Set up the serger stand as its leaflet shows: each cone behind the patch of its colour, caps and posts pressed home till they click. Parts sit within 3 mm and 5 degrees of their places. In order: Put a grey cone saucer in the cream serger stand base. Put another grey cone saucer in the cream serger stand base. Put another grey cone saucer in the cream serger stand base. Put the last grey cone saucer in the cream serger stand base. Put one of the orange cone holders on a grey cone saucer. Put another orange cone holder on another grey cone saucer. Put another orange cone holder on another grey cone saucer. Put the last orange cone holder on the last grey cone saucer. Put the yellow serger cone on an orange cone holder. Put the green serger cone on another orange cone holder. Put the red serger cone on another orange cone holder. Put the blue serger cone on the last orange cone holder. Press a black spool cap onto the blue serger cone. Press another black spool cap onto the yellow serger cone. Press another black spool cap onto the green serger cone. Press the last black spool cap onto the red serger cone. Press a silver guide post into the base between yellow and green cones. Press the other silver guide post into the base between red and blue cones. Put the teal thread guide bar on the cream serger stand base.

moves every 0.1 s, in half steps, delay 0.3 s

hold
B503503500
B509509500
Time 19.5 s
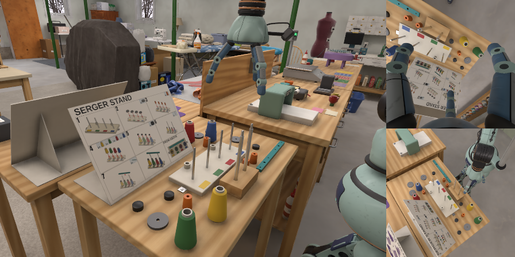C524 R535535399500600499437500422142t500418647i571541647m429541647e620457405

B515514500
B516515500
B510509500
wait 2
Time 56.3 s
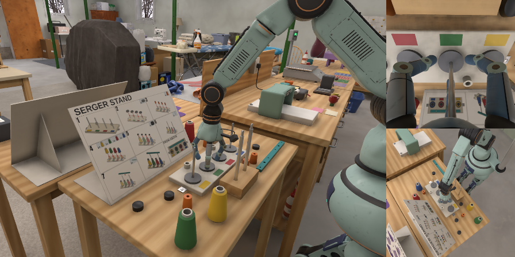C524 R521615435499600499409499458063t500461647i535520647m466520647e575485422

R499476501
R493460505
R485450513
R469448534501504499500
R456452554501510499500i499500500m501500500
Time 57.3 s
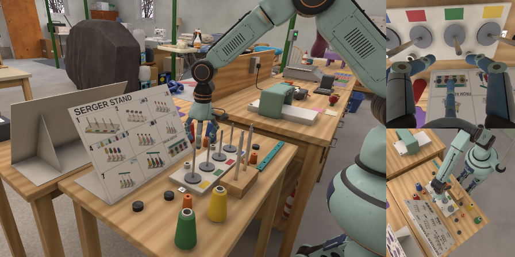C524 R512599446500600500406499465064t500460646i535520646m466520646e577483425

R532492599501520501500t500505500i496498500m504498500
R546506586501518501500t500504500i496498500m504498500
R553522570500514500500t500504500i496498500m504498500
R546538550501510499500t500504500i496498500m504498500
R535552532501506499500t500502499i497498499m503498499
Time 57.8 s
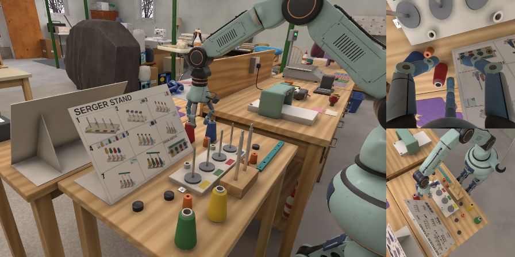C524 R512593473499600499401499483050t500467646i529517646m472516646e578488436

R521562516t500503499i497498499m504498499
R509562505t500501500i499499500m501499500
R503548500t500502500i498498500m502499500
R500528500
R500512500t500500501i499499500
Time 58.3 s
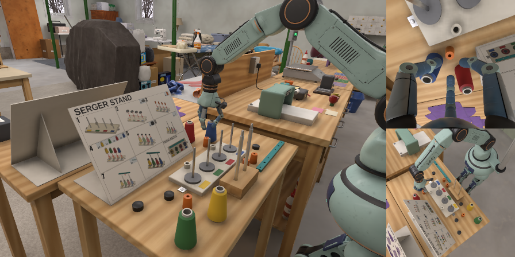C524 R522604486500600499400500492038t500472646i523514646m477513646e580492444

Ri501501501m498501501
hold
hold
R499512499
R499526499499502501500
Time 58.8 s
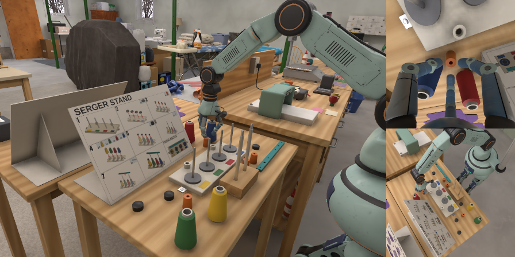C524 R523612486500600500400500492036t500473647i522513646m478513646e578495445

R499534499
R500532500t500506500i495497500m505497500
R500524500t500512500i490494500m511494500
R500516500t500505500i496498500m504498500
Rt500505498i493496497m507496497
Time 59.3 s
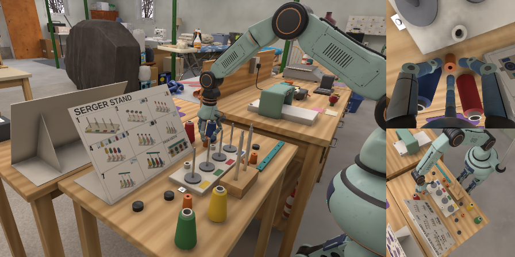C524 R523618485499600499400499493035t500475647i522513647m478513647e577499447

Rt500508496i489494494m511494494
Rt500511495i486492493m514492493
hold
R500498500
R500488500
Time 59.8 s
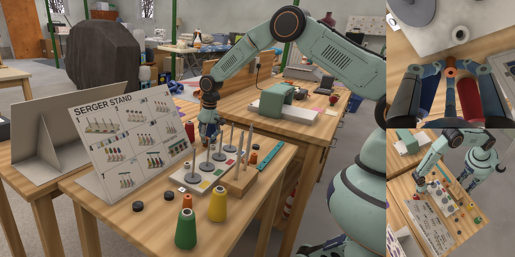C524 R523620485499600499400499493021t500482646i516509646m484509646e576500447

R501476499500498500500
R501454493
R501434487500494500500
R506418476500488500500
R511412464500482500500
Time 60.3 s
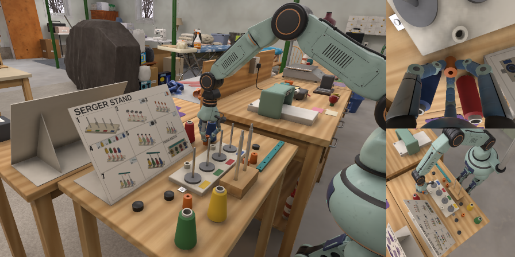C524 R523616485499600499400499492020t500482646i516509646m484509646e577498446

R520412454500476500500
R529416451499474499500
R542420454499474499500
R555428463499476499500
R566442479499482499500
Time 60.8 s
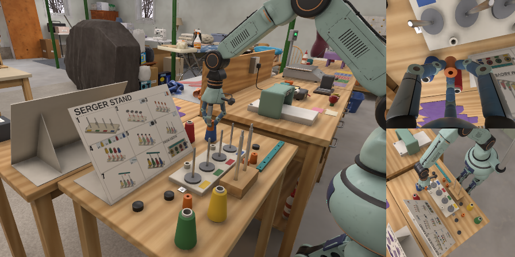C524 R526594476498600500403498476020t500482646i516509646m484509646e585483438

R568460494499486499500
R557482506
R543502509
R526516507
R513522506
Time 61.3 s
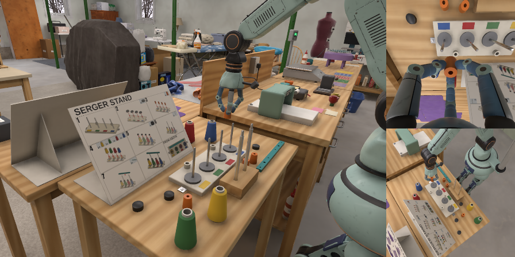C524 R542578470498600499409498459020t500482646i516509646m484509646e600468428

R504520504
R501516501501500499500
R500510500i488492494
hold
hold
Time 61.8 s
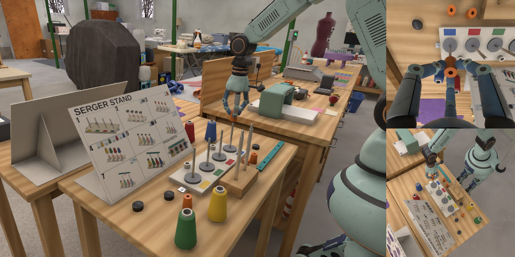C524 R547582472499600499409499459020t500482646i516509646m484509646e602467429

hold
R500502500
R500506500499500499500
R500508500
R500508500
R500510500
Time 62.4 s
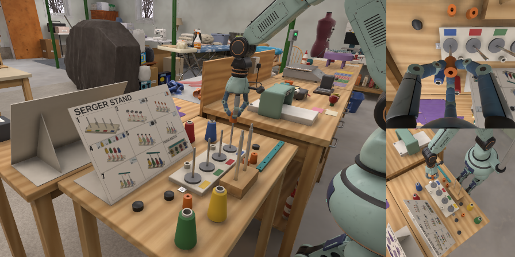C524 R547584472500600499409499459020t500482646i516509646m484509646e601467429

R500514500
R500524500
R500536500
R500550500
R500562500
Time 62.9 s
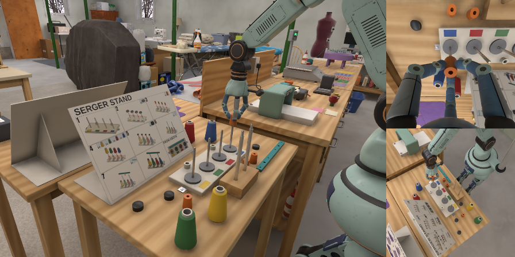C524 R547587472500600499409499459020t500482646i516509646m484509646e600469431

R500568500
R500568500
R500562500
R500552500
R500536500
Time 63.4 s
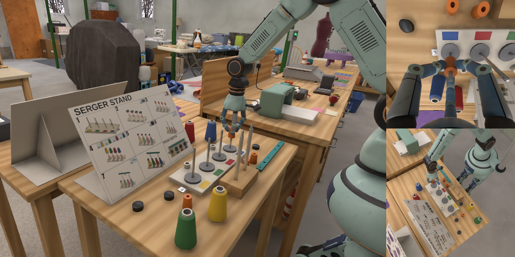C524 R547604472500600498409500459020t500482646i516509646m484509646e592476437

R500522500t500508497i491494496m509495496
R500512500t500503499i497498499m503498499
Rt500499500i501500500m499500500
Rt500497500i503501500m497502500
Rt500495500i504502500m496502500
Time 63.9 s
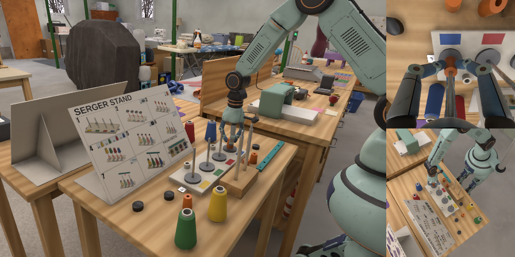C524 R547613472500600499409500460021t500482646i516509646m484509646e589481440

Rt500493500i506504500m494504500
hold
Ri503502500m497502500
R500498500
R500488500
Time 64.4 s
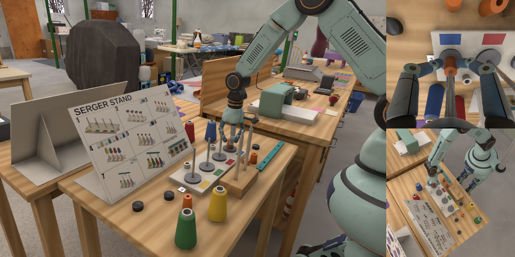C524 R547613472500600499409500460034t500475646i522512647m479512646e588481440

R500476497
R501462484
R501454469
R512458448
R524468435500498500500
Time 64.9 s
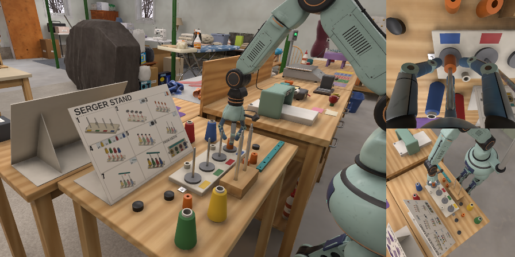C524 R547610471500600499409499460038t500473646i523513647m477513646e590480439

R541482437
R556496451
R568510470499500501500
R573522488
R559534500
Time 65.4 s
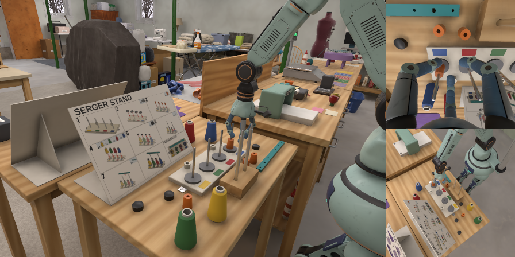C524 R554601457500600499409499459038t500473646i523513647m477513646e597470429

R538542505
R517536505
R504526501
R500514500
hold
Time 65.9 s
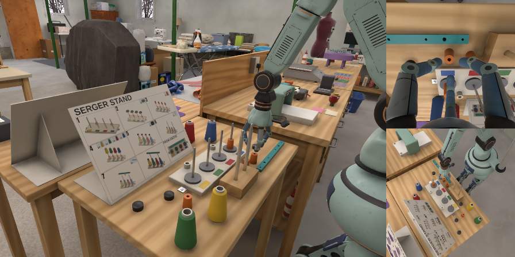C524 R568609455499600499409498459038t500473646i523513647m477513646e601468430

hold
R500512500
R501526501501500499500
R500534503
R499534501t500506500i495497500m505497500
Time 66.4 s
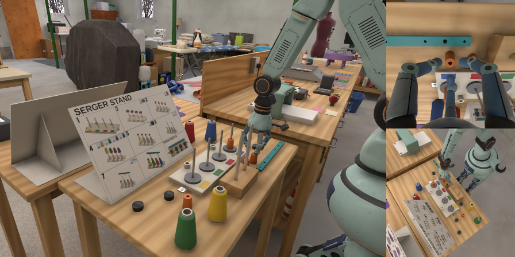C524 R569612455499600499409499459038t500473646i523513647m477513646e598470432

R500524500t500512500i489494500m510494500
R501514499t500512500m510494500
R500506500t500503499i495498498m504498498
Rt500506497i491495495m509495495
Rt500510494i486492492m514492492
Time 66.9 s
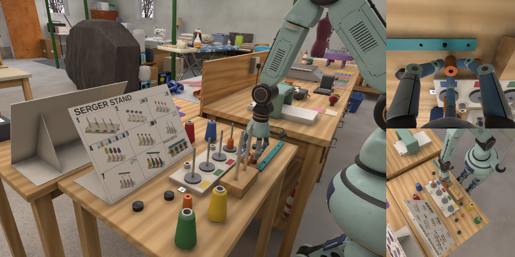C524 R569619455500600499409500459024t500481647i517510647m483510647e594475436

hold
R500500500
R500490500t500509496
R499474499
R496452499
R490434499
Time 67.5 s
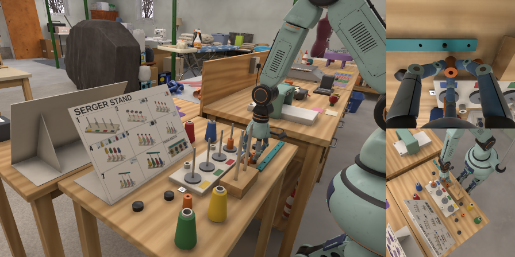C524 R569620455500600500409499459020t500483646i516509646m484509646e593475436

R477416498
R464410497
R450410498
R439418499
R428426499
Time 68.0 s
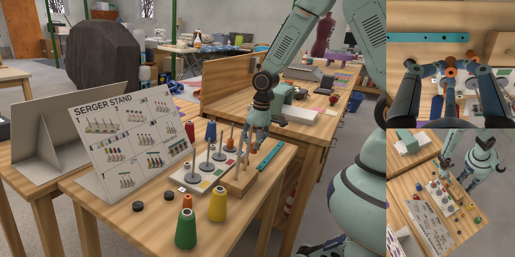C524 R566605455499600500409499459020t500482646i516509646m484509646e601467429

R422432497
R422446497
R428460496
R440482497
R456500498
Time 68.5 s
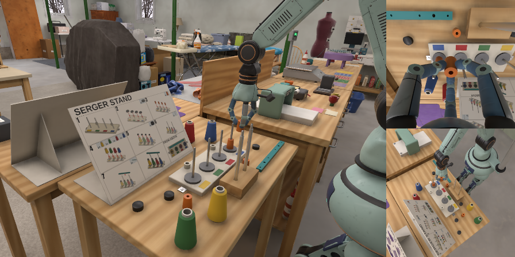C524 R549583454500600500409500459020t500482646i516509646m484509646e605463421

R473514500
R487522499
R494522500
R500516500
R500508500
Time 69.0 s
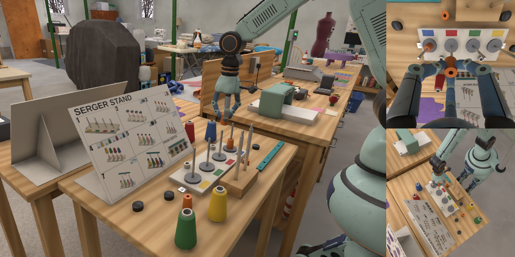C524 R534580453500600499409500459020t500482646i516509646m484509646e598467423

hold
hold
hold
R501504501
R501506501499500501500
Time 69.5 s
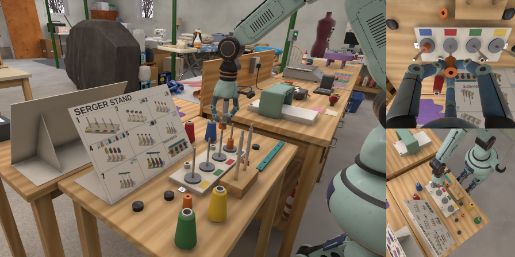C524 R534583453500600499409499459020t500482646i516509646m484509646e597468423

R500508500
R500510500
R500512500
R500514500
R500524500
R500536500
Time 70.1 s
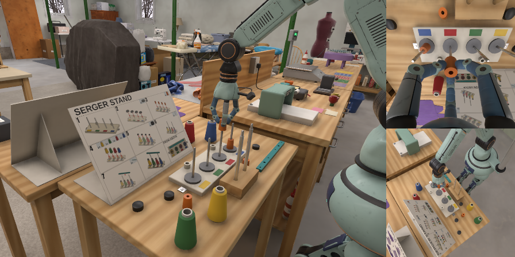C524 R534585453499600499409498459020t500482646i516509646m484509646e596468424

R500550500
R500562500
R500566500
R500566500
R500562500
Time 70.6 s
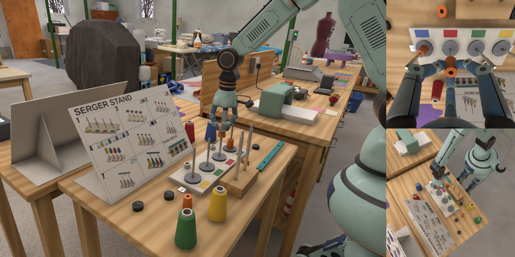C524 R534595453499600499409499459020t500482646i516509646m484509646e590473427

R500552500
R500536500
R500522500t500507497i490494495m510494495
R500512500t500502499i497498499m503498499
Rt500499500i501501500m499501500
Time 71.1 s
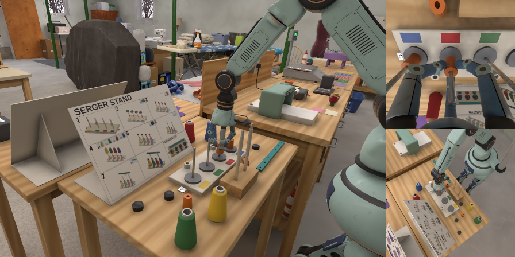C524 R534610453499600499409499459020t500482646i516509646m484509646e584479430

Rt500497500i503502500m497502500
R500500500t500495500i504503500m496503500
Rt500493500i506504500m494503500
hold
Ri503502500
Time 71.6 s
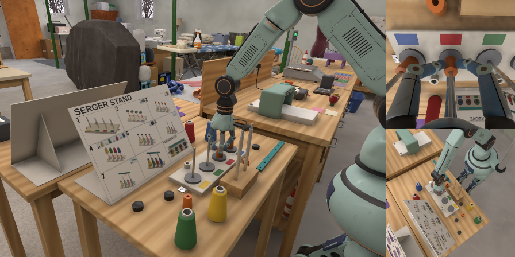C524 R534613453499600499409499459024t500480646i518510647m482510646e582481431

R500498500
R500488500
R503476500500498500500
R509454505500494500500
R517438511500490500500
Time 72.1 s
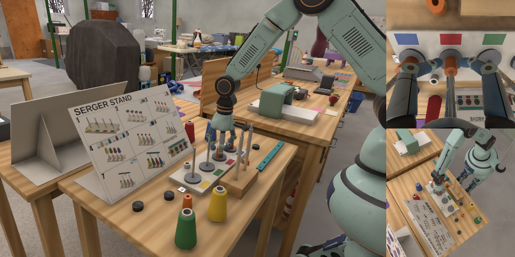C524 R534613453499600499409499459038t500473646i524514647m477513646e582481431

R530436514500480500500
R540442515500470500500
R549456509501466499500
R551466503501464499500
R552478490499464499500
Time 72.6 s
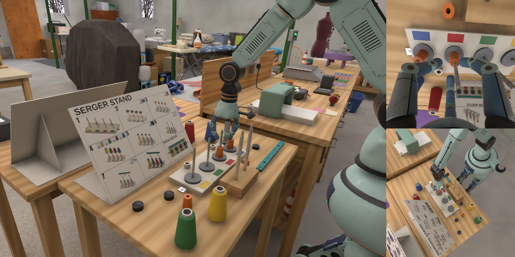C524 R538600455498600499413498451038t500473646i524514647m477513646e591473428

R550490478499464499500
R544506464501464499500
R535522456501466499500
R525542455500468500500
R515558460500470500500
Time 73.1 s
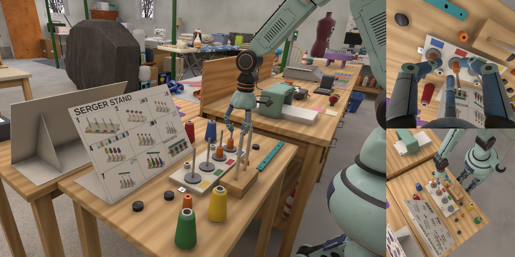C524 R552592454499600499434498425038t500473646i524514647m477513646e602465424

R509566473500482500500
R502562486500494500500
R501546493
R501528499
R500512500
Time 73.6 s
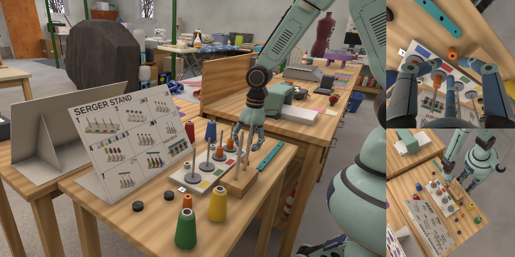C524 R558604444499600499457499410038t500473646i524514647m477513646e598467424

R500504500500500500500
hold
hold
R499512501
R499524501
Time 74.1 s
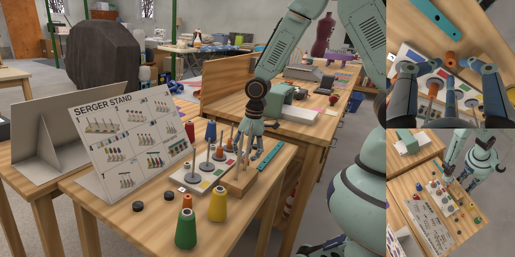C524 R558612443500600499457499410038t500473646i524514647m477513646e593471426

R501532501499500499500
R501532501t500505500i495497500m505498500
R500526500t500511500i490494500m510495500
R500516497t500511500i490494500m510495500
Rt500501500i496498499m503498499
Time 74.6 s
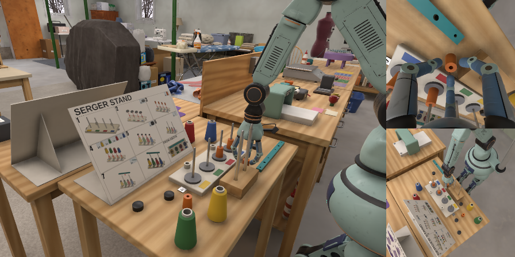C524 R558618443500600499457499410036t500474646i523513647m477513646e589475429

R500502500t500504498i493496496m507496496
Rt500508495i488493493m512493493
Rt500510495i487493493m513493493
R500498500
R500488500
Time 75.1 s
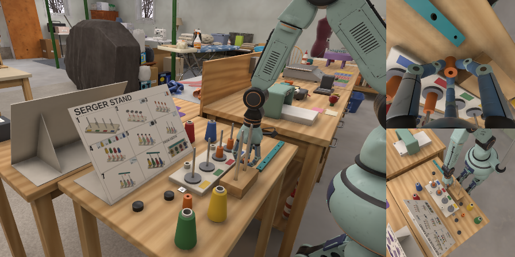C524 R558620443500600499457499410022t500481646i517509646m483509646e588476430

R500472500
R499450501500502500500
R496428507500506500500
R489412515500516500500
R481402521500524500500
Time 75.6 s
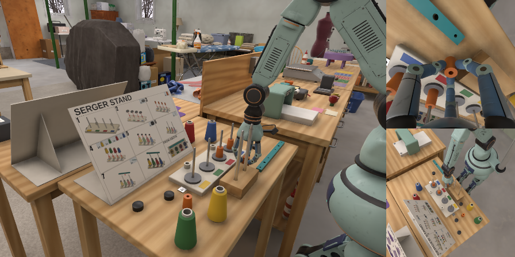C524 R558615443500600499457499410021t500482645i516509646m484509646e589474429

R472404528500530500500
R463412534500534497500
R454422539500536497500
R445432537500536500500
R436444526500536500500
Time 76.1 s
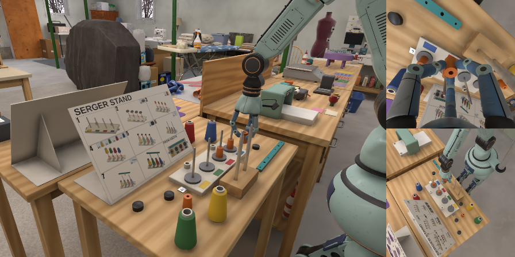C524 R553591448499600499440499420021t500482645i516509646m484509646e603464422

R430454515500534500500
R427470493500528500500
R429484471501526501500
R439498445501524501500
R447508427499520501500
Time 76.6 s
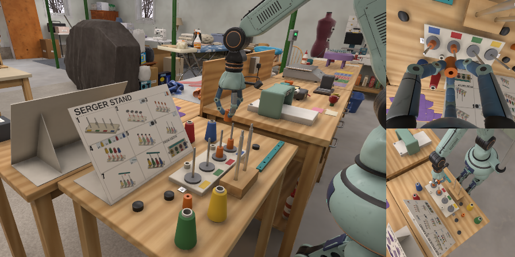C524 R536575455500600499417499444021t500482645i516509646m484509646e602464422

R460520428499512501500
R473526440
R487530461
R495530479
R500524492
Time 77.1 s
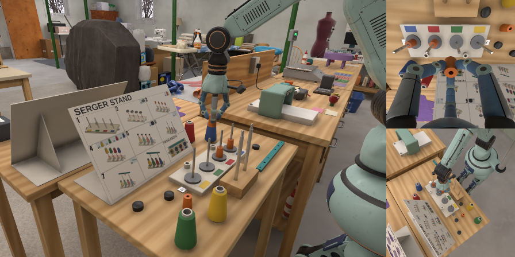C524 R522578438500600500409500459021t500482645i516509646m484509646e593468417

R500516497
R500508500
hold
hold
hold
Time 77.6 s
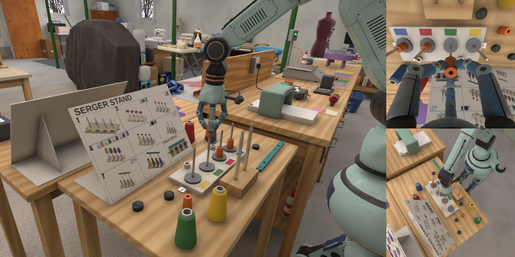C524 R521583435499600499409499459021t500482645i516509646m484509646e590470417

R501504499
R501508499497500500500
R500510500
R499510501
R500510500
R500514500
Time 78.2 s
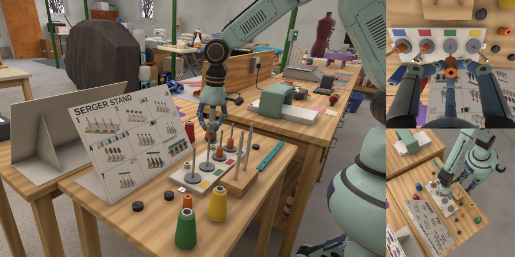C524 R521585435499600498409499459021t500482645i516509646m484509646e590470418

R500522500
R500534500
R500550500
R500562500
R500568500
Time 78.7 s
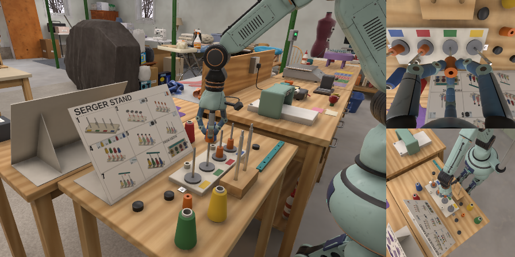C524 R521590435499600498409499459021t500482645i516509646m484509646e587472418

R500568500
R500562500
R500552500
R500536500
R500522500t500506497i490495495m509495496
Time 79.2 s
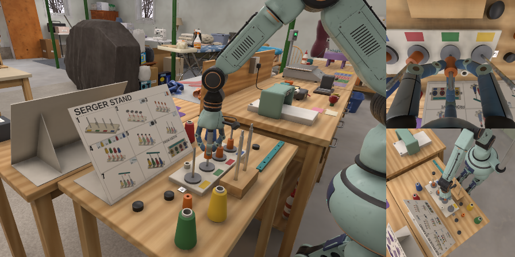C524 R521608435500600498409499459021t500482645i516509646m484509646e578480421

R500510500t500502499i497498499m503498499
R500504500t500499500i501501500m499501500
Rt500497500i503502500m497502500
Rt500495500i504502500m496502500
Rt500494500i506503500m495503500
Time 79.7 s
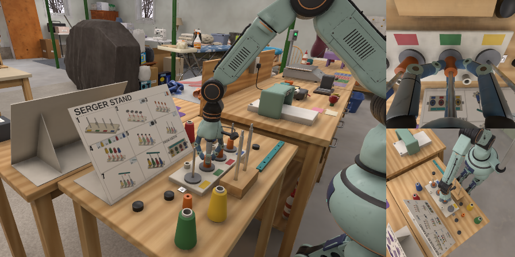C524 R521613435499600498409499459023t500481646i517509646m483509646e576483422

Rt500495501i504503500
R500498500
R500490500
R500476500
R500450500
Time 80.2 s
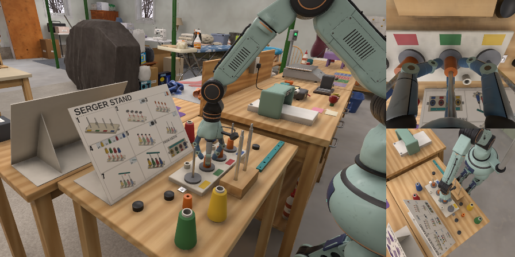C524 R521613435499600498409499459036t500474646i523513646m478513646e576484422

R500426500
R500408494
R497402486
R490408475
R485424462
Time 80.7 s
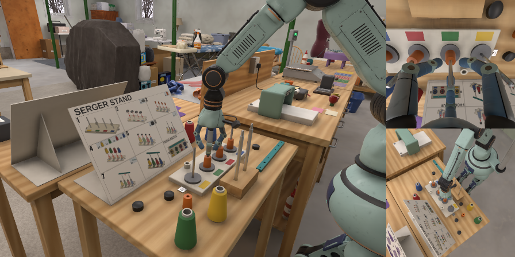C524 R521601435499600498409498459037t500473647i523514646m477513646e581478420

R479448446
R473468429
R468492414500502500500
R466510404
R466526404500500500500
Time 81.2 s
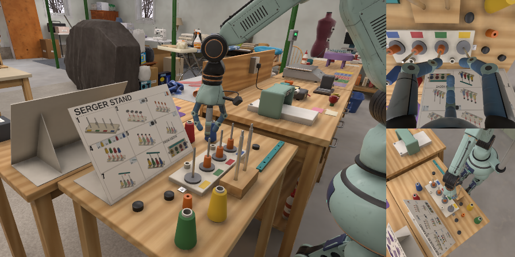C524 R518580424499600498409498459038t500473647i523514646m477513646e590469414

R467538408
R468552414500500500500
R472564423
R479576443
R485582462
